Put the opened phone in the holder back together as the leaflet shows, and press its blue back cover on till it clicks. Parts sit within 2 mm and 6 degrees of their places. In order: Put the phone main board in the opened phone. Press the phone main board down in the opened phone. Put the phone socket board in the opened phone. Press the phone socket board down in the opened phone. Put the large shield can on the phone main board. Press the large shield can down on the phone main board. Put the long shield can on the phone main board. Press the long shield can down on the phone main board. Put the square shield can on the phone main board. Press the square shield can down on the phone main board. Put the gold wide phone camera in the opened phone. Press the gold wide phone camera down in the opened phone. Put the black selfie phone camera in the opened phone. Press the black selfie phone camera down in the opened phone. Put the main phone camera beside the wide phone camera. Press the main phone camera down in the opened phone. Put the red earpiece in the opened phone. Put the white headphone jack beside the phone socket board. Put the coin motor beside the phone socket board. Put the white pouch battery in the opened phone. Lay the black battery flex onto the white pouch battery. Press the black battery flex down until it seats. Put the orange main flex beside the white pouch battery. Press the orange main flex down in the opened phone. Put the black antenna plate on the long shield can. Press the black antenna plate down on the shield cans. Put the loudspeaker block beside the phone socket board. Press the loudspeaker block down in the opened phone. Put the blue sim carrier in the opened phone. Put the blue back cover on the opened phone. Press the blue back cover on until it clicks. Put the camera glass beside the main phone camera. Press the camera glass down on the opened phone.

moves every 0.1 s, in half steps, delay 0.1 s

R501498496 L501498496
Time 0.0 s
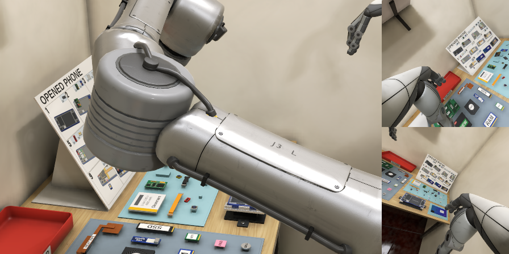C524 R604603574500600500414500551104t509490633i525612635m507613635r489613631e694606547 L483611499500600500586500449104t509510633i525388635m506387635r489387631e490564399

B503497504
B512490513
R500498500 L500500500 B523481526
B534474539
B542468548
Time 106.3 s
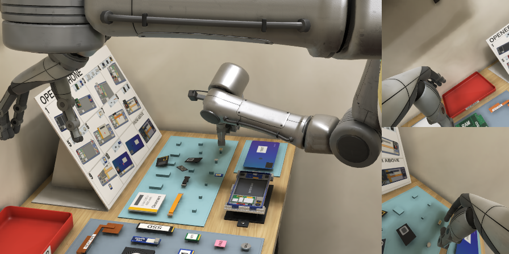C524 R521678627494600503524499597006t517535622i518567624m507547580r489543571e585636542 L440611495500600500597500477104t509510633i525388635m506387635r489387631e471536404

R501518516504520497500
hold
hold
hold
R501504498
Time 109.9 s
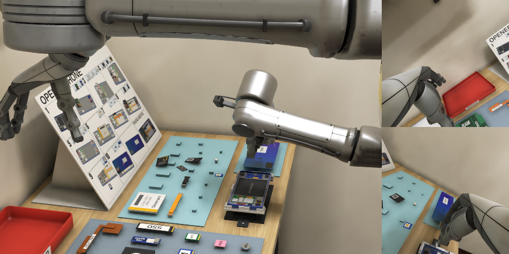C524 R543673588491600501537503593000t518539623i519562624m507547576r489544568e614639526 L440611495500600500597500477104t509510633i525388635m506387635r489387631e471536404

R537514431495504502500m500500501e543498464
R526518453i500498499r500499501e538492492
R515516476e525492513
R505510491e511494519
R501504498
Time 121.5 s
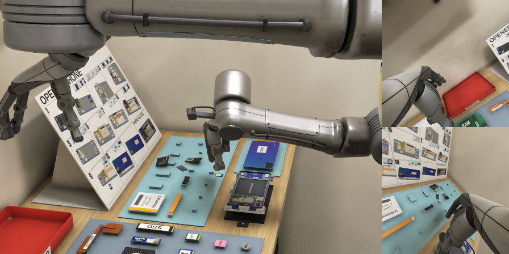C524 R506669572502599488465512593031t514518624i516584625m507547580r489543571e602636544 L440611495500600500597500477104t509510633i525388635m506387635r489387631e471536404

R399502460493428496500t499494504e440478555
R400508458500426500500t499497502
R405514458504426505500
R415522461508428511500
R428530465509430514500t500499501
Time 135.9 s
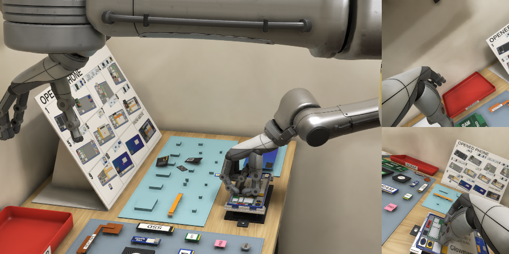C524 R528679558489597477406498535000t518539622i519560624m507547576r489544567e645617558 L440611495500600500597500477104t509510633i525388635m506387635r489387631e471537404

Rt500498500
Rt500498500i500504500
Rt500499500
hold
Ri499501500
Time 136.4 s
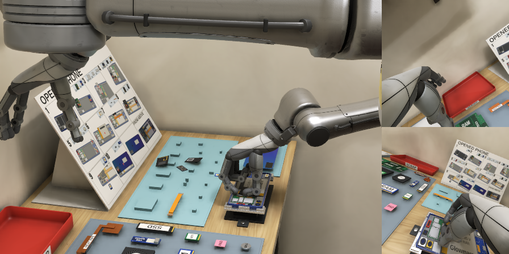C524 R528679558489597477406498535003t517537622i519564623m507547577r489544568e645617558 L440611495500600500597500477104t509510633i525388635m506387635r489387631e471537404

R502494496
R502488496
R501484498m500500501r500499501
R501482498m500500502r500499502
Rm499500502r500499502
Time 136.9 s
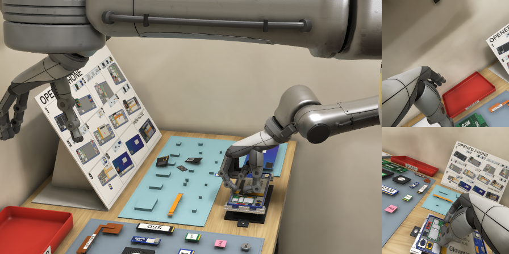C524 R528676558489597477406498535003t517537622i519565624m507547578r489544569e645616559 L440611495500600500597500477104t509510633i525388635m506387635r489387631e471537404

Rm499500502r500500502
hold
hold
R503498499503516499500t499496500i499503500m500500501
R504498502505534498500
R504498500509556496500
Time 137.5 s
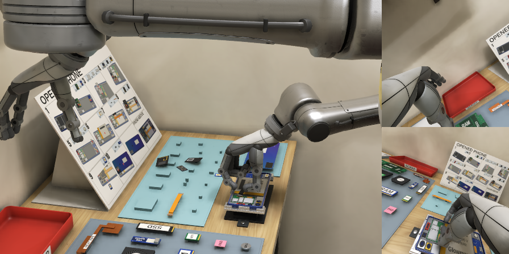C524 R529676558488597478409498542006t517535622i518567624m507547580r489544571e646620551 L440611495500600500597500477104t509510633i525388635m506387635r489387631e471537404

R504498500511572492500i500501500
R504500500512580490500e440572341
R504502502511580488500e429550396
R503502504508580484500e425534462
R504502506506580485500e419526508
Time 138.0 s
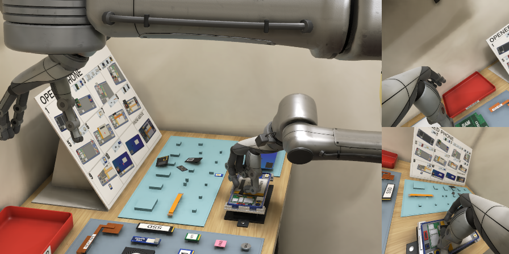C524 R530676560488599496460499591009t517533622i518568624m507547580r489544571e632635522 L440611495500600500597500477104t509510633i525388635m506387635r489387631e471536404

R504500506506580485500e409524528
R502498505504578484500e398524506
R501496503500566487500
R500498500498548490500
R503506499501526494500
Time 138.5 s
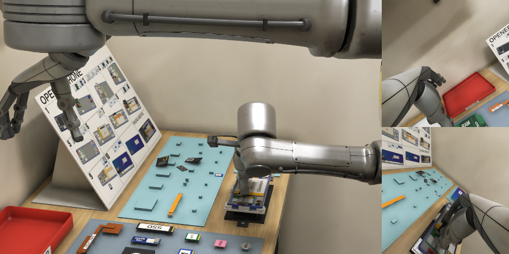C524 R530677561498600501516499599009t517533622i518568624m507547580r489544571e612640520 L440611495500600500597500477104t509510633i525388635m506387635r489387631e471536404

R503510499
R502508501
R502502501500498500500
R500500500500490500500e507498517
R498500499500480500500
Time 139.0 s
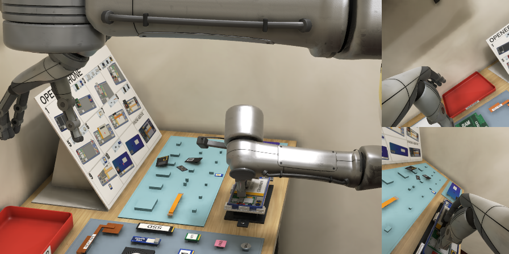C524 R530678562500600502522498597008t517533622i518568624m507547580r489544571e611640521 L440611495500600500597500477104t509510633i525388635m506387635r489387631e471536404

R497500501500474500500
R499500502500476500500
R500500500500486500500t500499501
hold
R501494498
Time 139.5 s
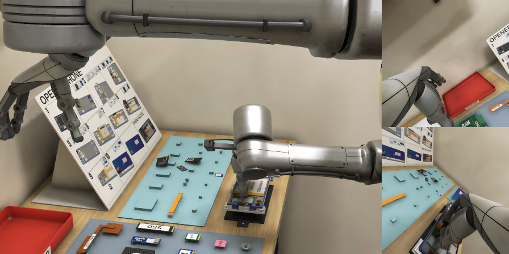C524 R530678562500600502505498600008t517534622i518568624m507547580r489544571e615639525 L440611495500600500597500477104t509510633i525388635m506387635r489387631e471536404

R503488499
R502478501500500500500
R503474499
R501482498
hold
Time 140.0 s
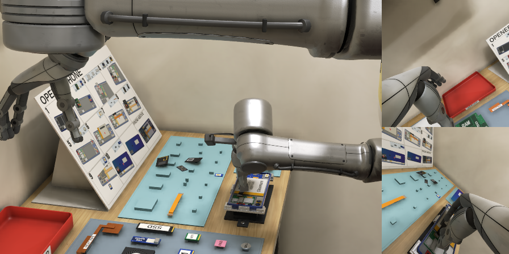C524 R530674562500600502505498600009t517533623i518568624m507547580r489544571e615639525 L440611495500600500597500477104t509510633i525388635m506387635r489387631e471536404

hold
hold
R504504497500510500500
R505510496500522500500
R503510495500526500500e472506481
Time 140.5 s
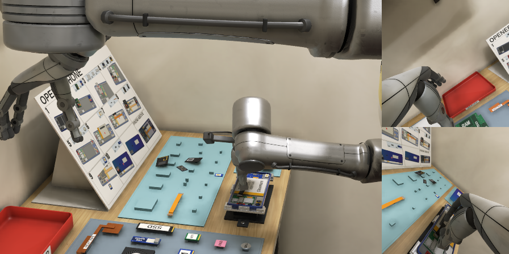C524 R530675562500600502513498599009t517533623i518568624m507547580r489544571e613640522 L440611495500600500597500477104t509510633i525388635m506387635r489387631e471536404

R502510496500524500500e473506486
R504512497500516500500
R503512499
R503508499
R503502499500498500500
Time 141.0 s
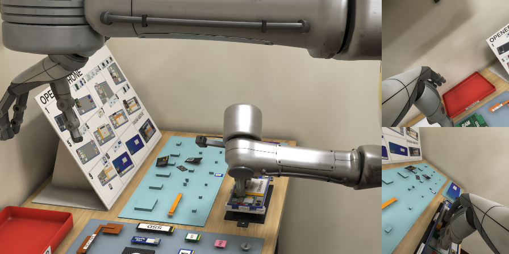C524 R530678562501600502524498597008t517533622i518568624m507547580r489544571e610641520 L440611495500600500597500477104t509510633i525388635m506387635r489387631e471536404

R501502498500492500500
R500502500500486500500
R500500500500482500500
R500500500500482500500
hold
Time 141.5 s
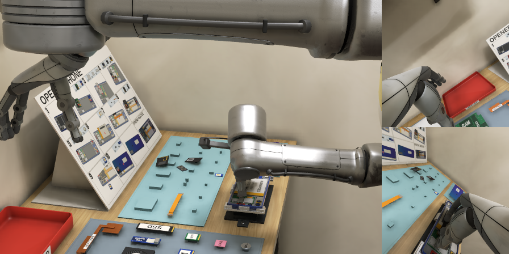C524 R530678562500600502513498599008t517533622i518568624m507547580r489544571e613640523 L440611495500600500597500477104t509510633i525388635m506387635r489387631e471537404

hold
R503494499
R503488499
R502480501
R501476498
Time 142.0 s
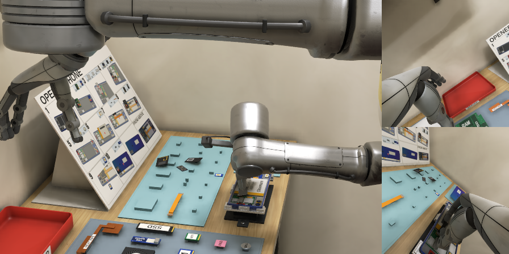C524 R530675562500600501512499599009t517533623i518568624m507547580r489544571e613640523 L440611495500600500597500477104t509510633i525388635m506387635r489387631e471537404

R501482498
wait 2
R503498499
R501498498502500501500i500501500
R500502496510500498500
R500510491519500498500e500500504
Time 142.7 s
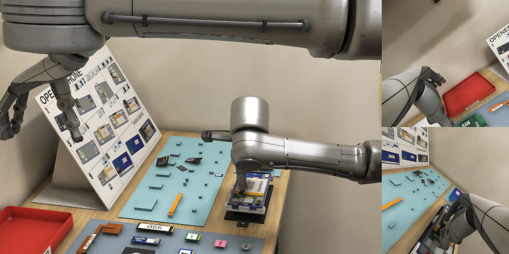C524 R530674562500600503512497599009t517533623i518569624m507547580r489544571e613640523 L440611495500600500597500477104t509510633i525388635m506387635r489387631e471536404

R499512488523500498500
R500512491521500498500
R499510493512500499500
R499510497504498500500
R501506498500494500500
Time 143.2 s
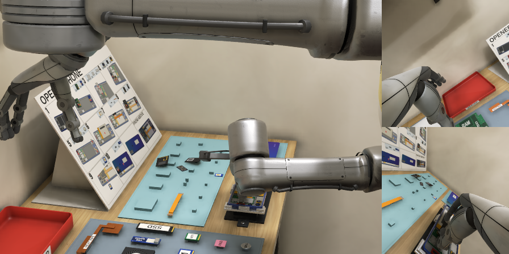C524 R529678561502598518511481598009t517533622i518569624m507547580r489544571e613640523 L440611495500600500597500477104t509510633i525388635m506387635r489387631e471536404

R500502500500490500500
R499500502500488500500
R497500501500488500500t500499500
R497500501500488500500
R497500501500488500500
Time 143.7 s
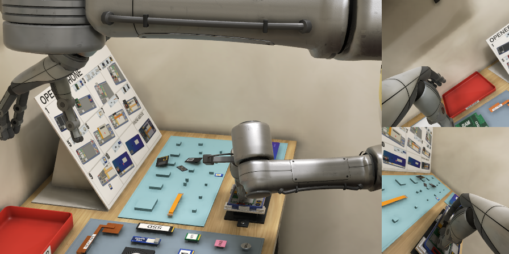C524 R529678561501598519502481598009t517533622i518569624m507547580r489544571e616639525 L440611495500600500597500477104t509510633i525388635m506387635r489387631e471537404

hold
hold
R501492498
R501482498t500500501
R503472499
